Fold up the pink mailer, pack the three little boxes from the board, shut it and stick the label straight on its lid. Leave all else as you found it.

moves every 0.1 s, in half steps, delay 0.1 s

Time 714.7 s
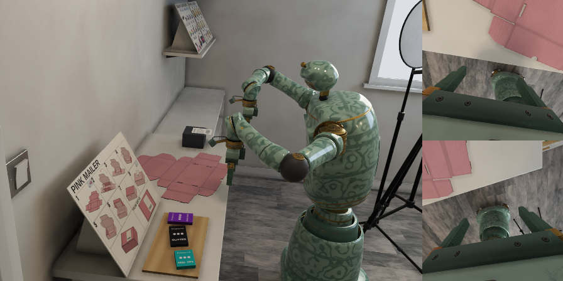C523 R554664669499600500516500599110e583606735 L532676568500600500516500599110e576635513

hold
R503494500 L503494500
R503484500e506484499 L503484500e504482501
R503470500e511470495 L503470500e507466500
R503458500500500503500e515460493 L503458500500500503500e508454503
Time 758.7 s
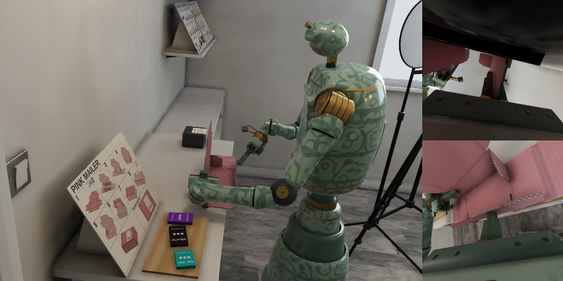C523 R542684620440571463508551585000e626662690 L507684586510521597400500510003e571659516

R542516575500506510500
R527526589501514523500
R513534591498520530500
R503542584491524536500
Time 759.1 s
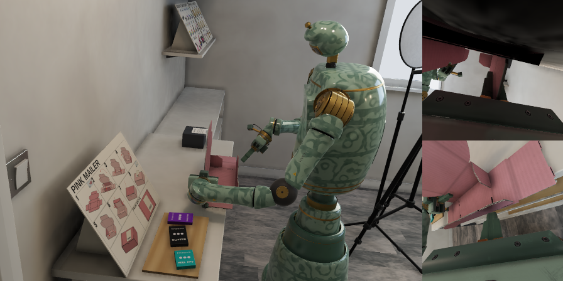C523 R549687634433566467509552585000e640656700 L507684586510521597401500510003e571659516

R497556565476528540500
R499564546463526537500
R505548524472516524500
hold
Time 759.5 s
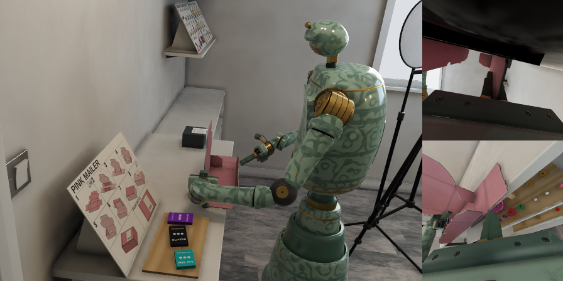C523 R549700649412538472507569572000e662655688 L507684586510521597401500510003e571659516

R500504500499504502500
hold
hold
R501478488525490483500
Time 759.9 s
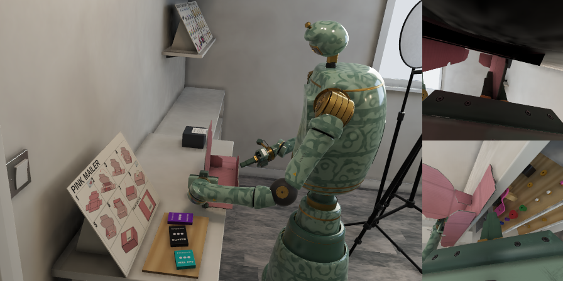C523 R550701649410536473507570571000e663656686 L507684586510521597401500510003e571659516

R505456479551482468500
R510456475554476453500
R514468471544472443500
R515480466527466436500
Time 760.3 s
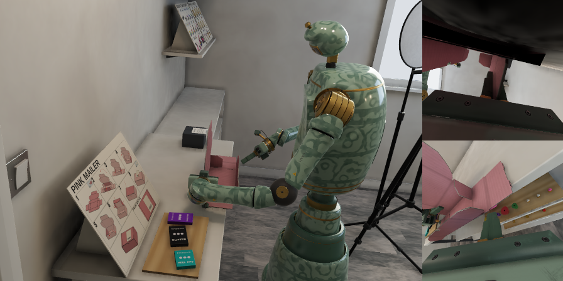C523 R550694646423559478511548587000e651653701 L507684586510521597401500510003e571659516

R513490465507466433500
R506496465482466437500
R495500466452468447500
R477496481443478463500
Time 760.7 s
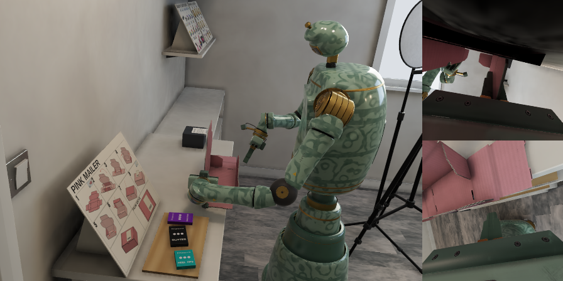C523 R552692638468587462507542590000e623652706 L507684586510521597401500510003e571659516

R462490502463488480500
R450492511487494491500
R448494507505496494500
R446494496512498494500
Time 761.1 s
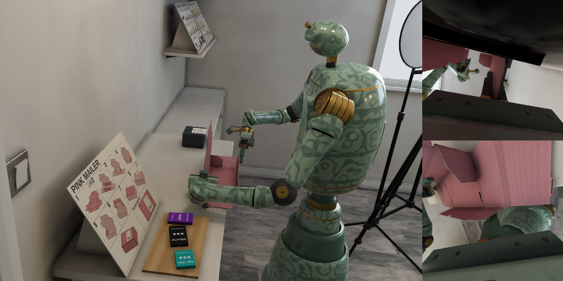C523 R545691638483580442507560580000e616650707 L507684586510521597401500510003e571659516

R450492481515498493500
R460490466515498493500e431504459
R471488454516496495500
R488488449516496495500
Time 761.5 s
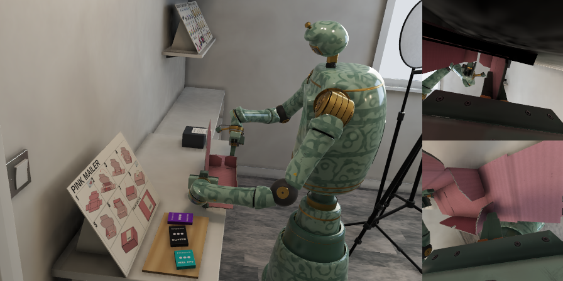C523 R535689634489586449509551585000e601650701 L507684586509520598400500509003e571659516

R505488449516498495500
R518492451515498493500
R526498457512498494500
R524488468508498496500
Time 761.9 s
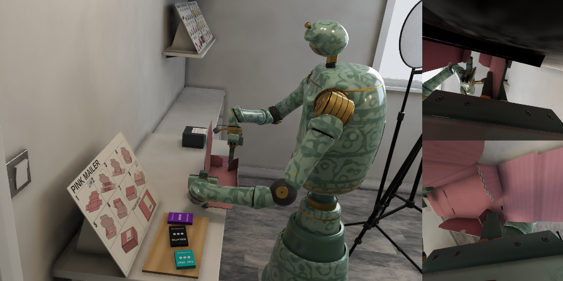C523 R535687624494591460509540591000e591649694 L507684586510521597401500511003e571659516

R512464487
R500444500
R495438506
R496450505
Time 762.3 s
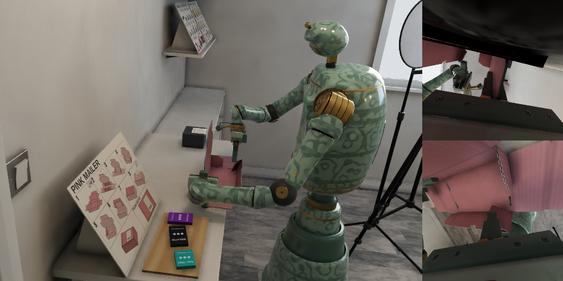C523 R538681620496593463509537592000e586646693 L507684586510521597401500511003e571659516

R499474502
Re498500496
hold
hold
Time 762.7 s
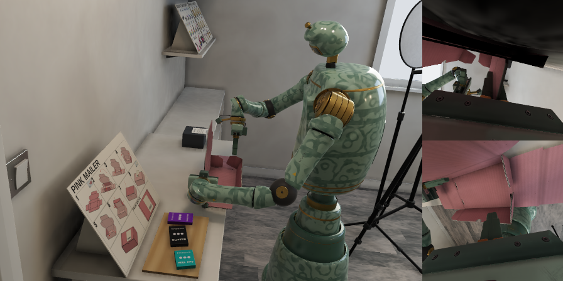C523 R537674620496593463509537592000e583642694 L507684586510521597401500511003e571659516

hold
hold
hold
R529508494497512525500
